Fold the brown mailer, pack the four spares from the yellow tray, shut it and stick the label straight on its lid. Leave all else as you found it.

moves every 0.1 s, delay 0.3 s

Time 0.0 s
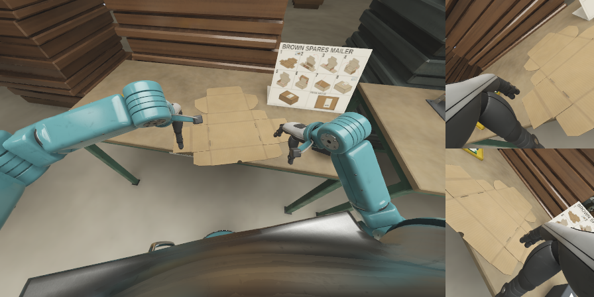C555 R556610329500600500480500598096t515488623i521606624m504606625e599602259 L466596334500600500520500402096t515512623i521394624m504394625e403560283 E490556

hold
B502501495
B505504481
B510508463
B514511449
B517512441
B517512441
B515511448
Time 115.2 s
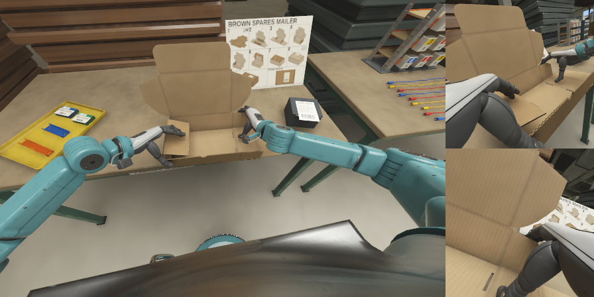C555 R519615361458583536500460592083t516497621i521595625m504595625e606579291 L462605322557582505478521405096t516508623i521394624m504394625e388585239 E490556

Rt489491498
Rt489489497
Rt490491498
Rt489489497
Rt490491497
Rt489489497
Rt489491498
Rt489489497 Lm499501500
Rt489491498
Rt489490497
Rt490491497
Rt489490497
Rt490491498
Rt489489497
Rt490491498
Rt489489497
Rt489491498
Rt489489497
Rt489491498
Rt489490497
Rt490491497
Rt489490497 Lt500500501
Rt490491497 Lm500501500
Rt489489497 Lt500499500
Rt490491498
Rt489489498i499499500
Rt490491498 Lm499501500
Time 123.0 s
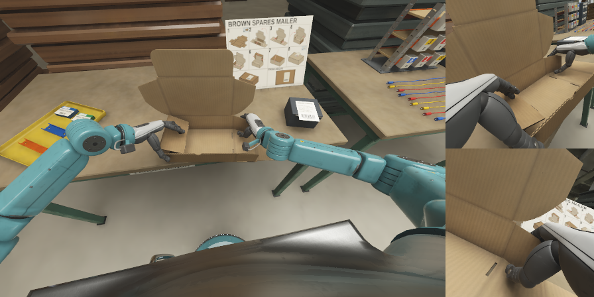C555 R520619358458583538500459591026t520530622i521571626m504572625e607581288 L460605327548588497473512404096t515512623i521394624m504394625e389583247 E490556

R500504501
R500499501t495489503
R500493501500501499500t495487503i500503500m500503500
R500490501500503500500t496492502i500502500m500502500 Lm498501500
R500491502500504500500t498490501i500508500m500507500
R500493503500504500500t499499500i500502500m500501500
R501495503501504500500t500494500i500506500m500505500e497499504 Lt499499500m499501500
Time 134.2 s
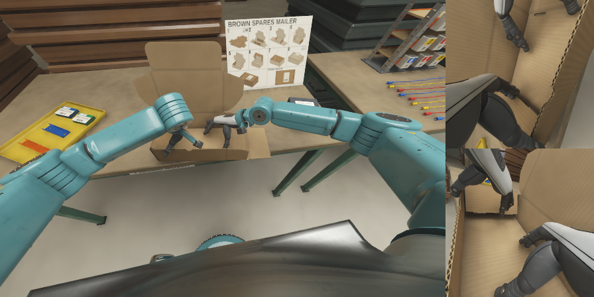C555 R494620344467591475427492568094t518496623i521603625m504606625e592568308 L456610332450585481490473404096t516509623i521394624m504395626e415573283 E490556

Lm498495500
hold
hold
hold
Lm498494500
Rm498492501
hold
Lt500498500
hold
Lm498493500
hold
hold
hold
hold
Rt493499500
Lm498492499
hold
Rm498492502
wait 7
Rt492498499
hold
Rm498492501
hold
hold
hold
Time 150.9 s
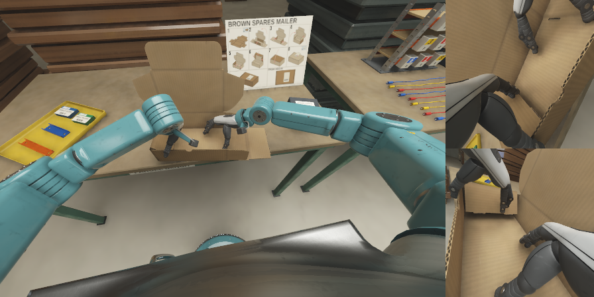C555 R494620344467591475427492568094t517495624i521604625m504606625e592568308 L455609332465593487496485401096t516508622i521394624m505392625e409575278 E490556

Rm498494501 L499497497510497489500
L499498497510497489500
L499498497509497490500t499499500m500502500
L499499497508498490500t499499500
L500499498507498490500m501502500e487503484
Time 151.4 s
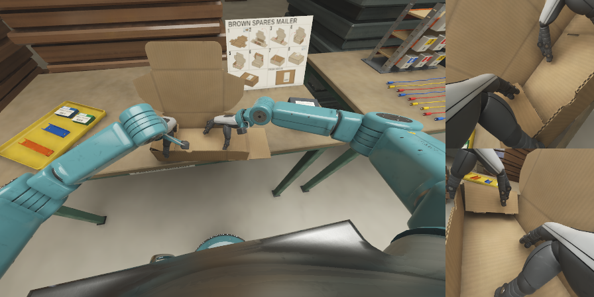C555 R494620344467591475427492568095t517495624i521604625m504606625e592568308 L455607331483599503501503400096t516508622i521394624m502393625e402579269 E490556

Rm498495501 L500499498507498491500t499500501
L500500499504499494500t500503501
L500501500t500504501m501501501
L500501501500500499500
Lt501500500
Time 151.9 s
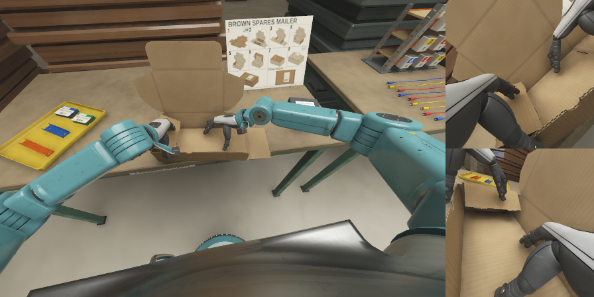C555 R494620344467591475427492568095t517495624i521604625m504606625e592568308 L455605330498599516505516401096t515509623i521394624m503394625e397581261 E490556

Lt501499500
hold
Lm501501500
Rm498496501
Rm498496502 Lm501501499
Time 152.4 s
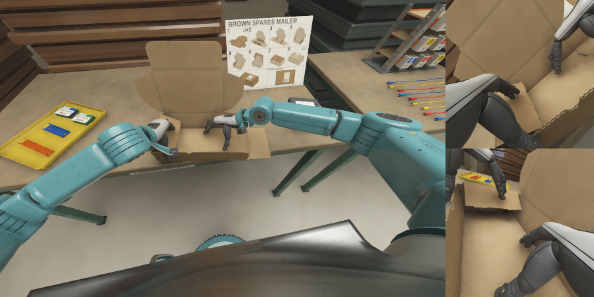C555 R494620344467591475427492568095t517495624i521604625m504606625e592568308 L455605330499599516505516401096t516512623i521394624m504394626e396581261 E490556

Lm500501499
hold
hold
hold
hold
Lm499501501
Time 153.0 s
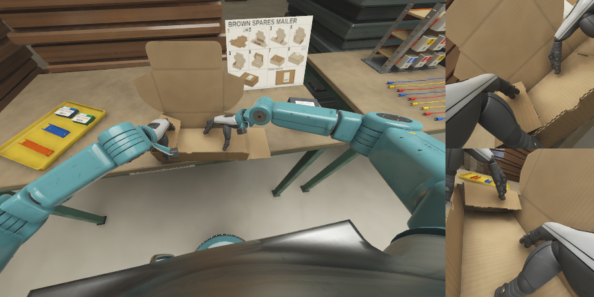C555 R494620344467591475427492568094t518495624i521604625m504606626e593568308 L455605330499599516505516401096t516512623i521394624m505394625e396581261 E490556

Rm498497501
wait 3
Lm499500500
Rm498497500
hold
hold
Rm498497501
hold
hold
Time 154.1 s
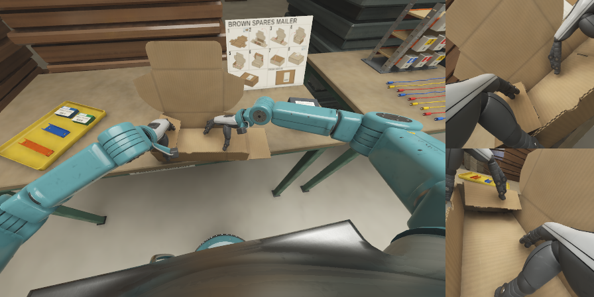C555 R494620344467591475427493568094t518496624i521604625m504606625e592568308 L455605330499599516505516401096t516512623i521394624m504394625e396581261 E490556

hold
Lm498500500
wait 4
Rm497497502 Lm499500500
hold
hold
hold
Lm500500501
hold
Rm498498501
hold
Lm500500499
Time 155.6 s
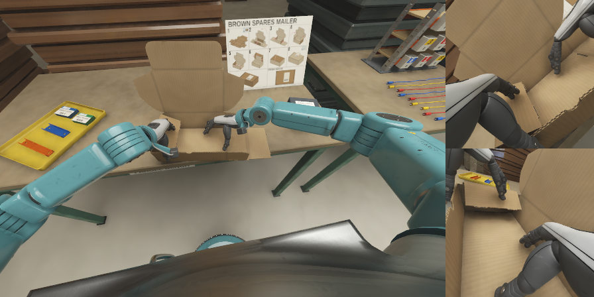C555 R495620344467591475427492568094t517496624i521604625m504606626e592568308 L455605330499599516505516401096t516512623i521394624m504394626e396581261 E490556

hold
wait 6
Rm497498500
hold
Lm500500501
hold
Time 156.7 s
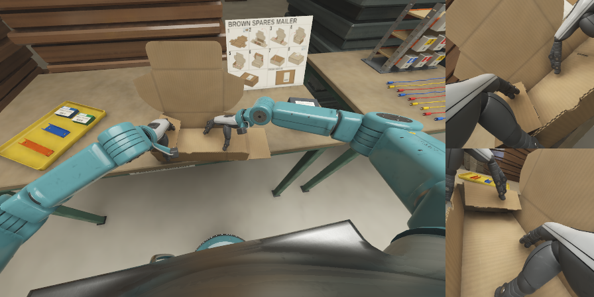C555 R495620344467591475427492568094t518496624i521604625m504606626e593568308 L455605330499599516505516401096t516512623i521394624m504393625e396581261 E490556

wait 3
Rm498498501
Lm499501500
hold
hold
Rm498498501
Rm497498502
R504502498
R504483498
R505466500500503500500t494497499m498497501 Lm500501499
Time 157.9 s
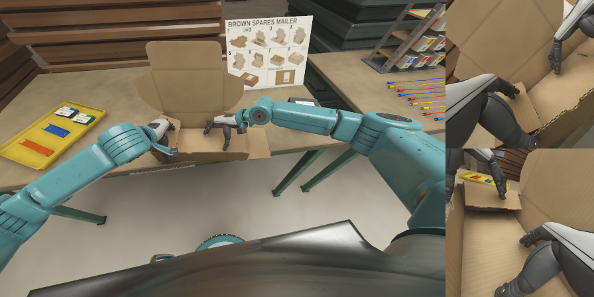C555 R495620344467591475427493568094t518496624i521604625m504606625e592568308 L455605330499599516505516401096t516512623i521394624m504393626e396581261 E490556

R509460500503509501500t500495500m501500499 Lt499500500
R514471500505514501500t504494501m502501499
R516484501506516502500t504495500m502501499
R516492501506517503500t503496500 Lm499501501
R517495500507518503500m501501500
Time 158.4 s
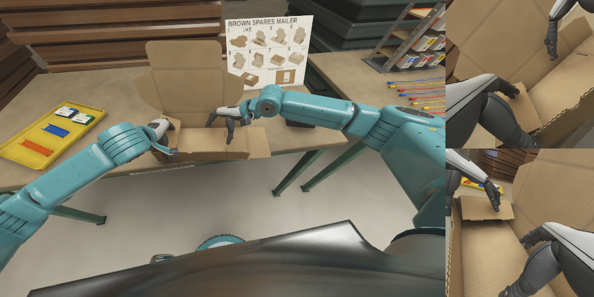C555 R499606343465592482435490576096t512491623i521604625m502605626e599562306 L455605330499599516505516401096t515512623i521394624m504393624e396581260 E490556

R516496500507518502500e513509486
R516497501507518502500
R516497502506518502500
R516496501506517503500
R515496501507517502500
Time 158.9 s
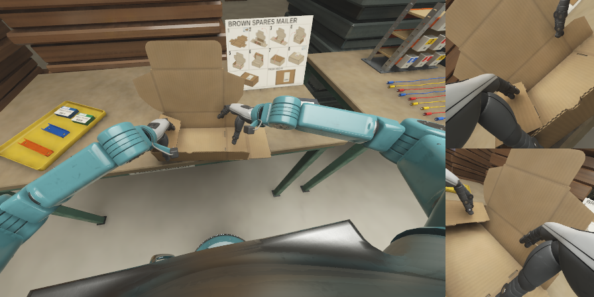C555 R507603345458591506463477590096t515488623i521604625m504607626e607567299 L455605329499599516505516401096t515512623i521394624m504394625e396581260 E490556

R515497501507518502500 Lm500501501
R515498502507518502500
R515498505507517502500
R512500515506515502500e493509500
R508505529504512501500e490506505
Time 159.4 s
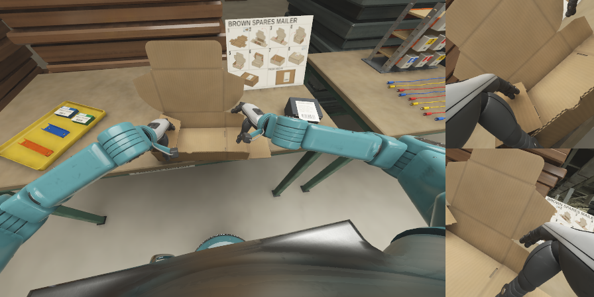C555 R516600346460586530495465594096t515488623i521604625m504607626e608574293 L455605329499599516505516401096t515512623i521394624m504394626e396581260 E490556

R499515532502507501500e485508507
R487526523501503500500e479514505
R482531509e479518502
R484528499e484516498 Lm500500499
R490522495e491512496
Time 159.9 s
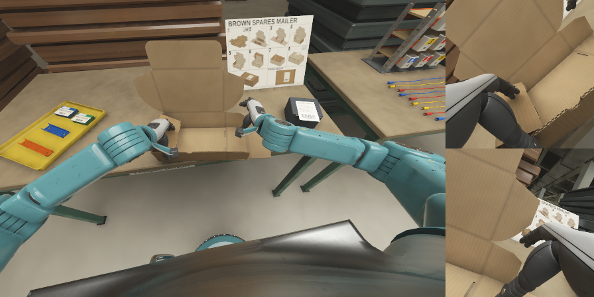C555 R517606359465583543513459590096t515488623i521604625m504607626e602579295 L455605329499599516505516401096t515512623i521394624m504394626e396581260 E490556

R496515497e496507497
R499511497t500501501i500498501m500499500
R499510497t500508502i500494502m500497500
R499510497t500518504i500487504m500493501
R499510496t500528504i499480504m500490501 Lm499501501
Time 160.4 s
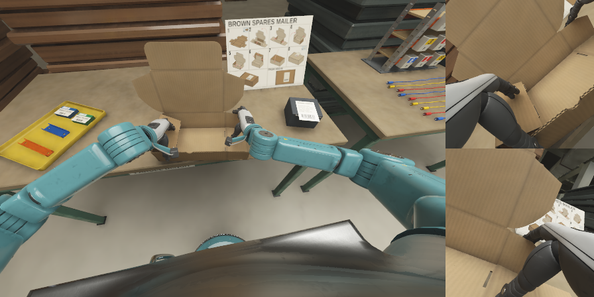C555 R513614358464583543513459590096t515489623i521606624m504607626e597584294 L455605330499599516505516401096t515512623i521394624m504393625e396581261 E490556

R499510496t501527503i499482503m500491501
R499510498t500525501i499485501m500491499 Lm499502501
R500508498m500494499
R500506496t498509498i500492499m500494499
R499504497501500500500t499510496i500487497m500491499
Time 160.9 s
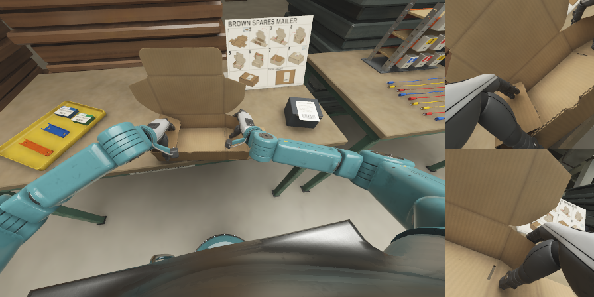C555 R512616356465583542513460591057t518518628i520585628m504595626e597585293 L455605329499599516505516401096t515512623i521394624m504394625e396581260 E490556

Rt499516492i500480494m500479498
R500502499t500513494i501481495m500476498
R500503499t498485501i501506500m500494501 Lt501500500m500501500
R500503500t498474503i501521501m500509501
R499502500t499470503i501529501m500518501
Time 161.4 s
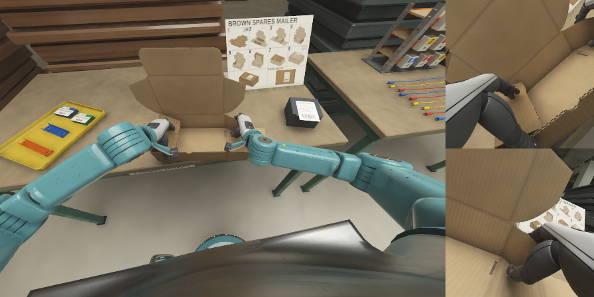C555 R512618355465583543513459590016t517537621i520565624m504573624e597586292 L455605329499599516505516401096t515512623i521394624m503394625e396581260 E490556

Rt499469501i501529498m500518500
Rt499468500i500513500 Lm501501500
Rt498468499i499502501m500507500 Lt500499500
Rt497467496i499495501
Rt496468495
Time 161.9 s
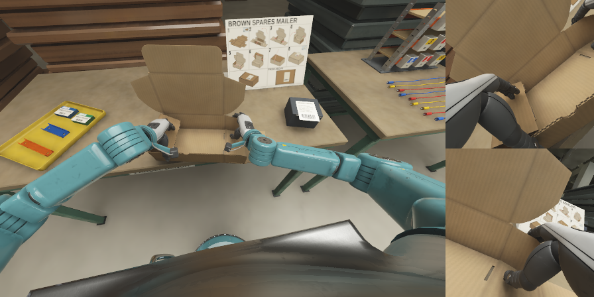C555 R512617356464582544513458590062t518517625i522598624m504591625e597586292 L455605330499599516505516401096t515513622i521394624m504394625e396581260 E490556

Rt494469494 Lt500499500
Rt493471493 Lt501498500
Rt492471493 Lt501497501m500500501
Rt491471492 Lt501496501
Rt489473492 Lt501496501m500499500
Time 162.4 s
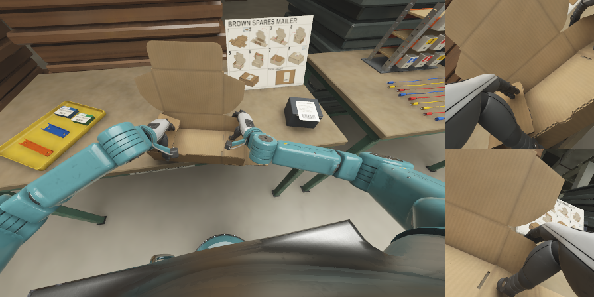C555 R512615356464582544514458590073t520505625i521593625m504593625e597585293 L455605329499599516505516401096t515511622i521394624m505394625e396581260 E490556

Rt488473491
Rt488475491 Lm499500500
Rt488478492 Lm499500500
Rt487480492
R501514496t487485494
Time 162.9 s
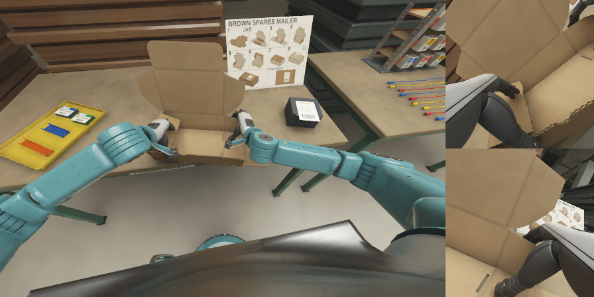C555 R512615356463582544514459590078t519500625i521593625m504593625e597585293 L455605329499599516505516401096t516508623i521394624m505393625e396581260 E490556

Rt487487494
Rt487487495 Lm499501500
Rt486488496
Rt485486496
Rt485488497
